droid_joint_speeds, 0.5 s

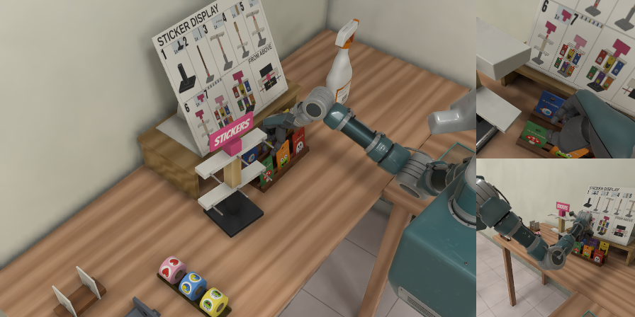R joints 36 25 -18 86 39 -75 17, 648 -156 124, -3 27 -96, 100 9 -1, 4, tips 15 33 125, 16 60 125, 6 44 74, -10 41 66, -21 39 60. Torso joints 814. Base. Camera -74 661 1209, 50 -48 -72, -70 -72 -1

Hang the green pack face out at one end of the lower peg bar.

[-0.07, -0.01, -0.01, -0.03, -0.02, 0.09, -0.03, 0.96, 0.000, 0.000, 0.000, 0.000, 0.000, 0.000, 0.000, 0.000, 0.000, 0.000, 0.000, 0.000, 0.000, 0.000, 0.000, 0.000, 0.000, 0.000, 0.000]
